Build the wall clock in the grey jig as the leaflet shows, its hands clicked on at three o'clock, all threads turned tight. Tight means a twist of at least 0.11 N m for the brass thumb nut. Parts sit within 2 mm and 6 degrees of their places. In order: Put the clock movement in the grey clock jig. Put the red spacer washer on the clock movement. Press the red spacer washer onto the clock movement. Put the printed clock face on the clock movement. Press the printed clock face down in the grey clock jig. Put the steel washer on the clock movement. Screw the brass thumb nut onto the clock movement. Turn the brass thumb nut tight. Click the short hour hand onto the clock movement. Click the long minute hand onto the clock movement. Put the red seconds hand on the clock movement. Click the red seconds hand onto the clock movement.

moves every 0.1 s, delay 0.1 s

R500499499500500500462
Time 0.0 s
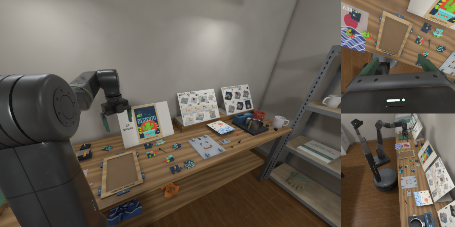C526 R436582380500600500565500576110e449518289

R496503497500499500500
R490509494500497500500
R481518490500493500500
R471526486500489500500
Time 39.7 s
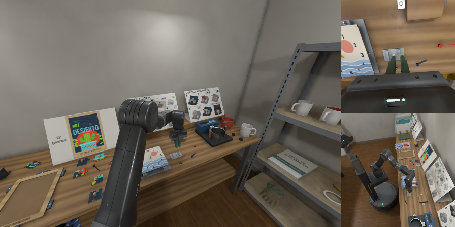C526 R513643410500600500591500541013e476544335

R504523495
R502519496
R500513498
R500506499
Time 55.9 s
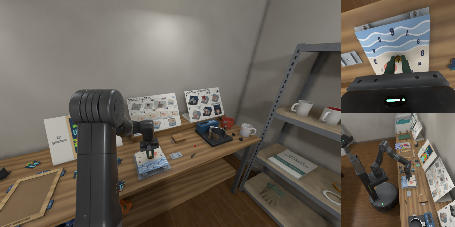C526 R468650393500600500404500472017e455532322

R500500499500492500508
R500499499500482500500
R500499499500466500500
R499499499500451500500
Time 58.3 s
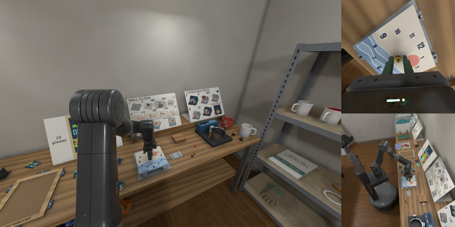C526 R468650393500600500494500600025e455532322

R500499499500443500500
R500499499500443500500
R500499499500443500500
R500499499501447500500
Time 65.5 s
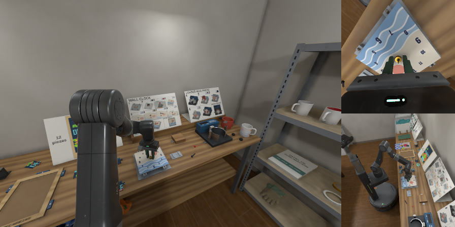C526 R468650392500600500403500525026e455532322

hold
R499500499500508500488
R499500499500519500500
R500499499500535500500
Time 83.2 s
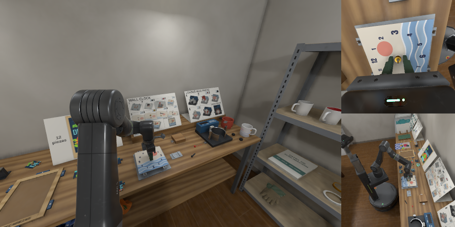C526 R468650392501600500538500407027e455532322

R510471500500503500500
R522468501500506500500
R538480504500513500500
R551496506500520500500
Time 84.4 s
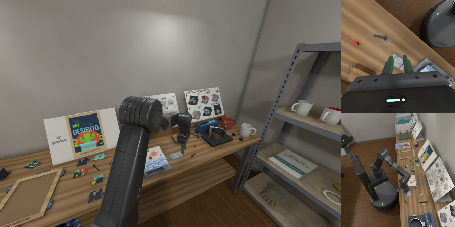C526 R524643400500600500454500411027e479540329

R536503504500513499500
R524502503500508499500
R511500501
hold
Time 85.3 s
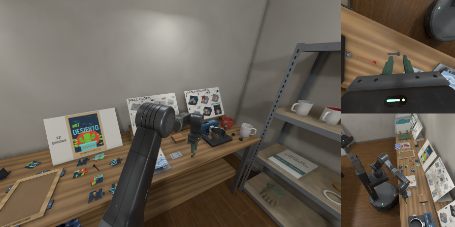C526 R539644402500600500439501421027e489546333

R496516502500484500500
R495524503500481500500
R495526503500482500500
R497522501500489500500
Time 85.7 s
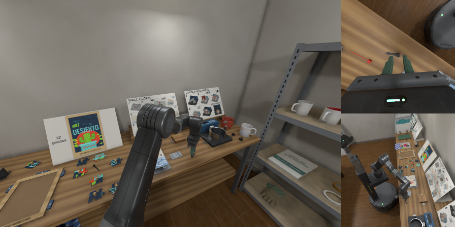C526 R537651403500600500455500411027e489549336

R499514499500496500500
R499506499
R499502499
hold
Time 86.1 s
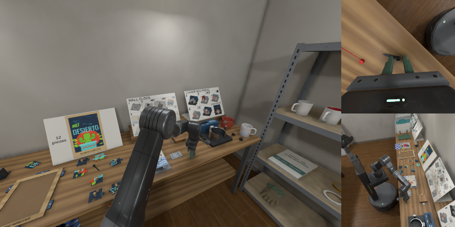C526 R537658403500600500465500406027e490552338

hold
R500499499500500500473
hold
hold
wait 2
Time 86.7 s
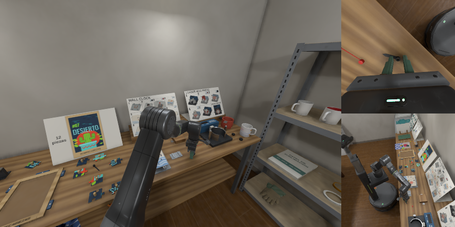C526 R537658403500600500465500406021e490552338

hold
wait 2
R500489500
R499477500
R497462499
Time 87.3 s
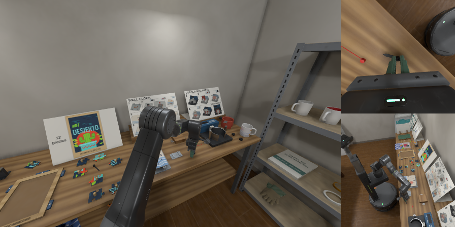C526 R537655403500600500465500406011e489551338

R492454498500501500500
R474462495500503500500
R455478493500506500500
R443492492500509500500
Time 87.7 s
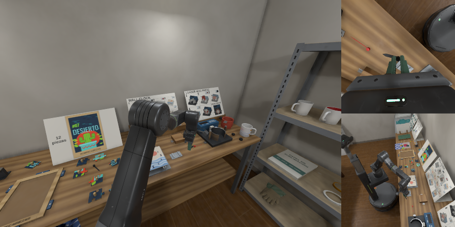C526 R531640402500600500463500407011e484543331

R440499491500511500500
R440502490500511500500
R440502490500512501500
R439503491500512501500
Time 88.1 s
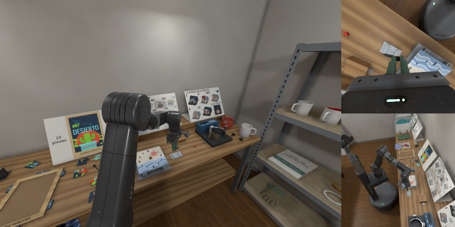C526 R503639398501600500447501415011e471535325

R440503491500511500500
R442502491500510500500
R447501491500509501500
R460501493500506501500
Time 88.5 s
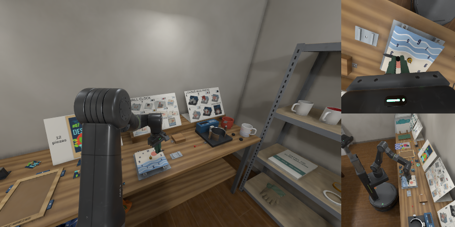C526 R477640395501600500434501425011e460531320

R474501495500503501500
R487500497
hold
hold
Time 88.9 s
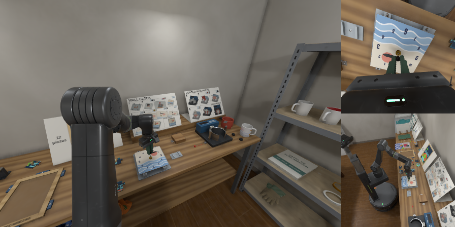C526 R468641393500600500431500428011e455529317

hold
hold
R500507499
R500514498
R500515499
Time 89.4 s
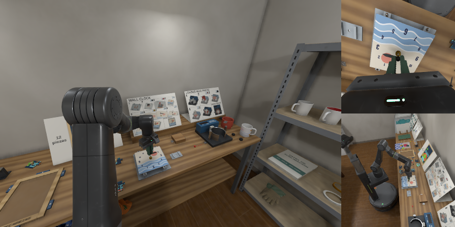C526 R468642393500600500431500428011e455530318

R500512499
R500506499
hold
hold
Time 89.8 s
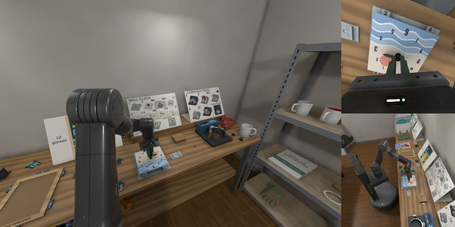C526 R468646393500600500431500428011e455531321

R500500499
R500498498
hold
R500499499
R500501499
R500502499
R500502499
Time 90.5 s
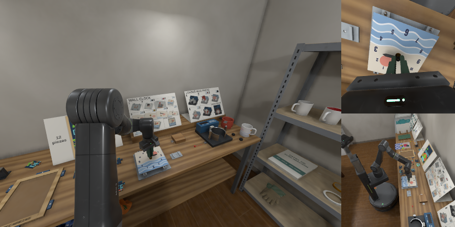C526 R468646393500600500431500428011e455531320

hold
hold
hold
R500502499500501500500
R500505499
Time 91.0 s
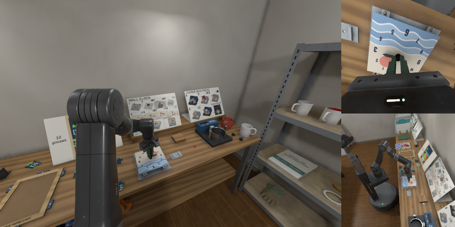C526 R468647393500600500431500428011e455531321

R500506499
R500507499
R500510499
R499512499
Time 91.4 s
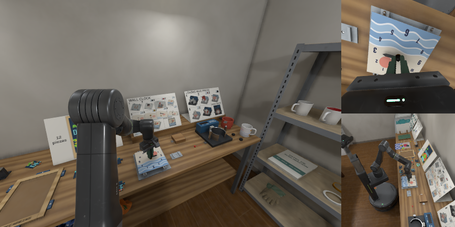C526 R468648393500600500430500428011e455532322

R499513499
hold
R500507499
R500502499499499500500
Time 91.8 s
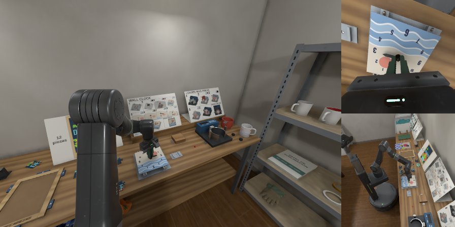C526 R468648393500600501430500428011e455532323

R500501499
hold
hold
R500501499500500500516
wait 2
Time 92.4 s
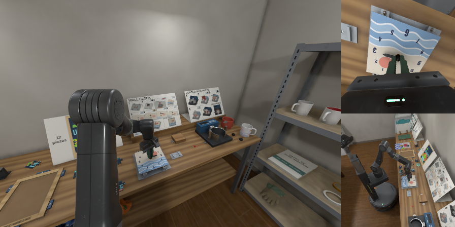C526 R468648393500600500431500428011e455532322

hold
hold
hold
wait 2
R499490499
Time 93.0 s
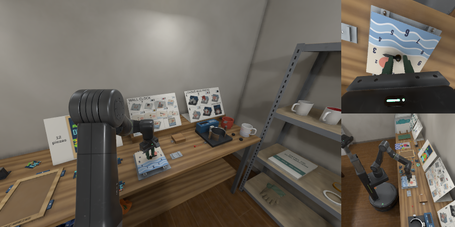C526 R468649393500600500431500428027e455532322

R497479499500499500500
R483473498501492500500
R467474497501483500500
R453486496500473500500
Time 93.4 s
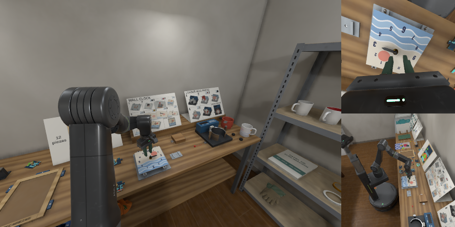C526 R463640392500600500437500422027e453529317

R445499495499465500500
R441506495500459500500
R441506494500456500500
R443505494500454500500
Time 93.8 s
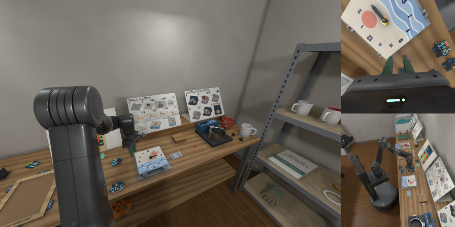C526 R439640391500600500488500401027e445528314

R444504495500454500500
R445504495500455501500
R445505495500455501500
R443505495500455501500
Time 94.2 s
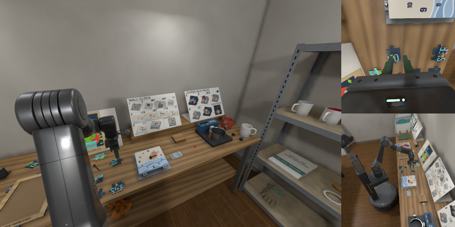C526 R414642389501600500554500416027e434530314

R442505494500457500500
R443505494500462500500
R448504495500467501500
R461503496500477501500
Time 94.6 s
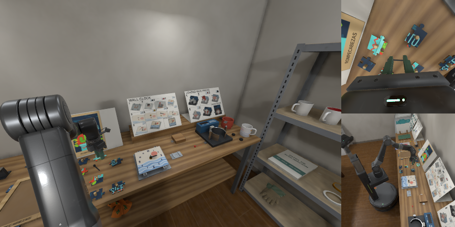C526 R389644387501600500593499463027e422535315

R474502497500487500500
R487500499500494500500
hold
R501499499500500501500
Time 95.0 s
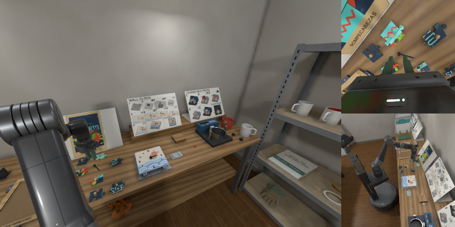C526 R379645386501600500598499481027e416538316

hold
R501501499
R501508497
R501516495
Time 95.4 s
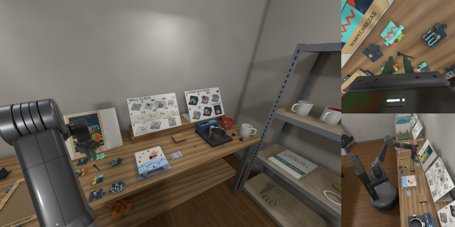C526 R380646386500600500598500481027e416538316

R501522495
R501523496
R501519496
R501513498
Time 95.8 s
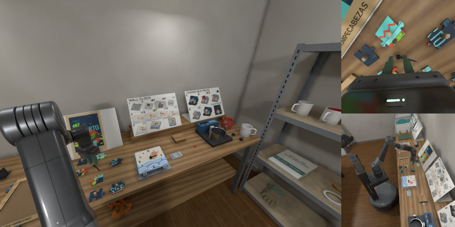C526 R380656384500600500598500481027e414540318

R500506499
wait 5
R501499499
hold
R501499500
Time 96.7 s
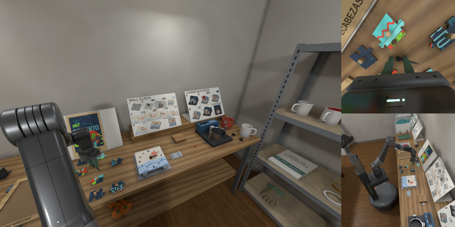C526 R380658384500600500598500481027e412542319

hold
hold
R501500499500500500473
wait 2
R500499499
hold
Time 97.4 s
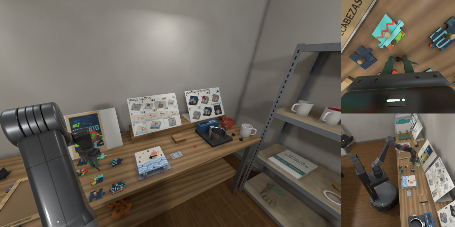C526 R380658384500600500598500481027e413542319

hold
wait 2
R501488499
R501475499
R504460499
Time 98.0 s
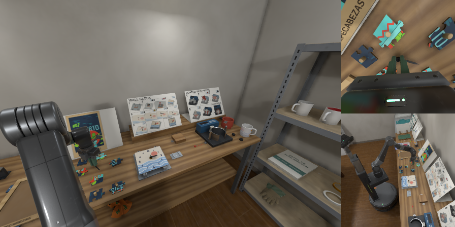C526 R380655384500600500598500481011e413541318

R510452500500497500500
R530462502500482500500
R549481504500465500500
R557494505500456500500
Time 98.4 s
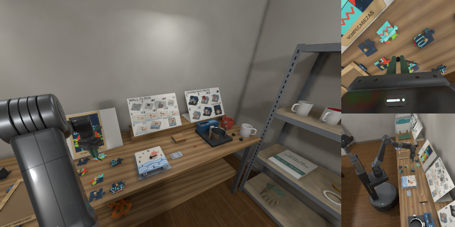C526 R389639385500600500600500500011e421534312

R557499505500453500500
R554501504500451499500
R551502504501451499500
R549501504501452499500
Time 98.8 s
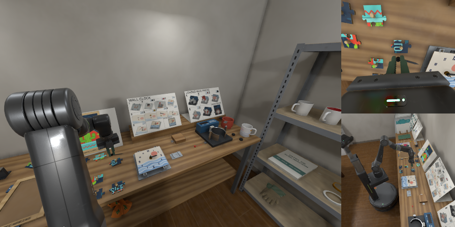C526 R413638387499600500576501565011e432530312

R548501503500452499500
R548501503500451500500
R549501504500451500500
R551501504501451499500
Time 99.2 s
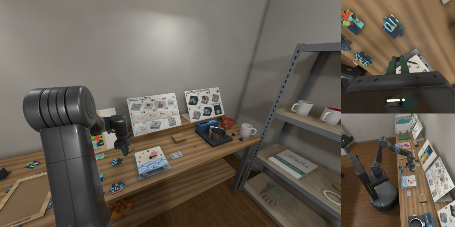C526 R435639389499600499513501599011e441528313

R552501504501452499500
R554501504500455500500
R554501504500459500500
R543501502501469499500
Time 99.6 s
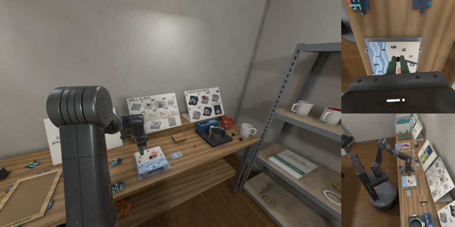C526 R455640391499600500453500588011e450528315

R528500501501481499500
R513499500500491499500
hold
hold
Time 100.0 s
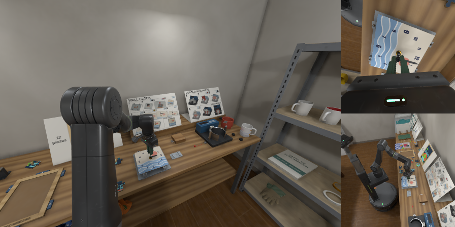C526 R469640392500600500427500568011e455529317

hold
hold
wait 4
R499503499
R498505499
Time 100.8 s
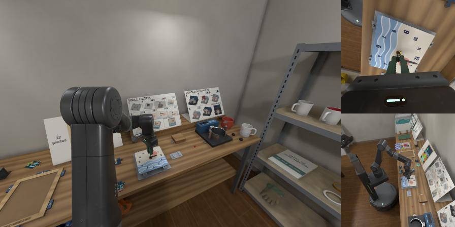C526 R468640392500600500427500568011e455529317

R499504499500499500500
hold
hold
hold
R499504500
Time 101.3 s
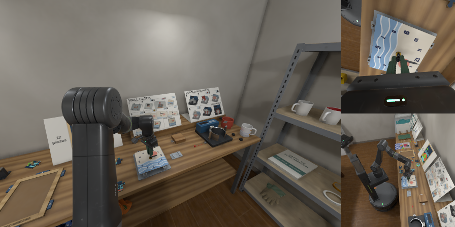C526 R468642392500600500426500568011e455530318

R499509501
R500507500
hold
hold
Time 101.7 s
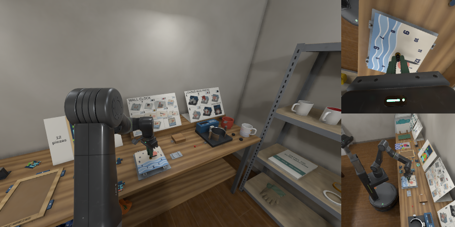C526 R468644393500600500426500568011e455530319

R500498499
R500496498
hold
R500499499
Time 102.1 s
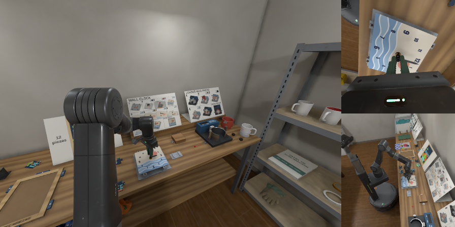C526 R468644393500600500426500568011e455530319

R500502499
R500503499
R499502499
hold
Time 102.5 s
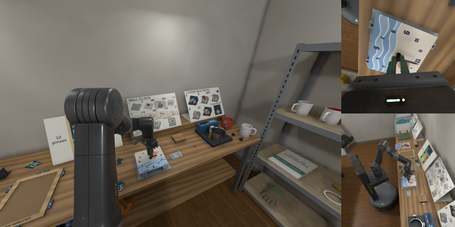C526 R468645393500600500426500568011e455530319

hold
R500499499
hold
R500502499501501500500
R500505499
R500506499
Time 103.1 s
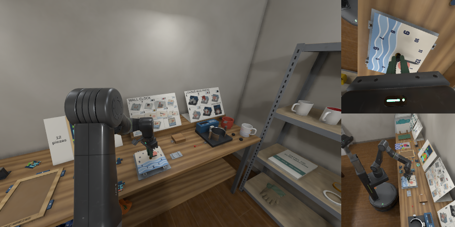C526 R468646393500600500427500568011e455531320

R500506499
R500508499
R500510499
R500511499
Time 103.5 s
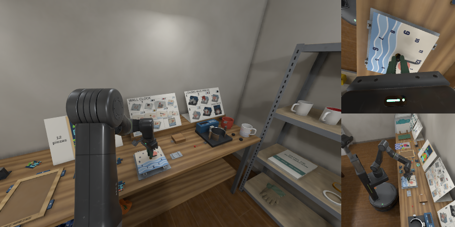C526 R468646393500600501427500568011e455531321

hold
R500505499
R500500499
R500499499
R500499499500499500500
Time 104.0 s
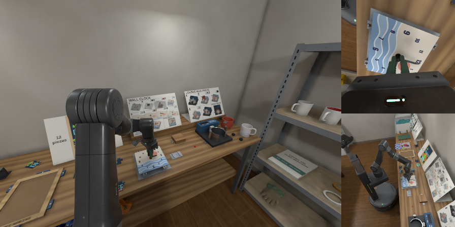C526 R468646393500600500427500568011e455531320

hold
hold
R499499499500500500516
hold
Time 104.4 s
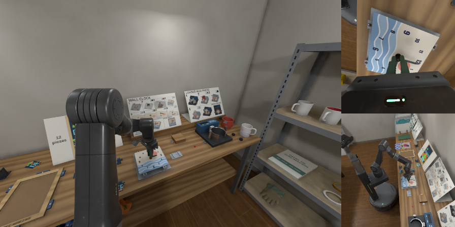C526 R468646393500600500426500568011e455531320

hold
hold
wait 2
R502489499
R506479502500502500500
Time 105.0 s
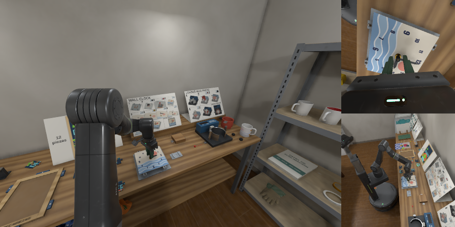C526 R468646393500600500426500568027e455531320

R522478510500510500500
R539485518500519500500
R551495523500527500500
R555502525500532500500
